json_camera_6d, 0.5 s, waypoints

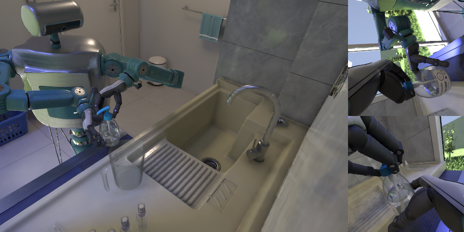R -269 73 906, 82 54 20, -18 57 -80, 96, tips 15 -12 123, 21 106 124, 4 106 125. L -254 -5 849, -2 98 -19, 100 4 9, 24, tips 15 -26 124, 20 -65 125, 3 -66 125. Camera 687, 8 -80 -59
{"right": {"position": [-0.269, 0.073, 0.906], "rotation": [0.548, -0.619, -0.563, -0.179, 0.571, -0.801], "gripper": 0.096, "thumb": [0.015, -0.012, 0.123], "index": [0.021, 0.106, 0.124], "middle": [0.004, 0.106, 0.125]}, "left": {"position": [-0.254, -0.005, 0.849], "rotation": [-0.092, 0.187, 0.978, 0.995, 0.041, 0.086], "gripper": 0.024, "thumb": [0.015, -0.026, 0.124], "index": [0.020, -0.065, 0.125], "middle": [0.003, -0.066, 0.125]}}

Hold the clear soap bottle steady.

{"right": {"position": [-0.252, 0.083, 0.912], "rotation": [0.546, -0.619, -0.565, -0.179, 0.572, -0.800], "gripper": 0.096, "thumb": [0.015, -0.012, 0.123], "index": [0.021, 0.106, 0.124], "middle": [0.004, 0.106, 0.125]}, "left": {"position": [-0.255, -0.006, 0.849], "rotation": [-0.092, 0.188, 0.978, 0.995, 0.041, 0.086], "gripper": 0.009, "thumb": [0.018, -0.064, 0.108], "index": [0.020, -0.040, 0.115], "middle": [0.004, -0.052, 0.120]}}
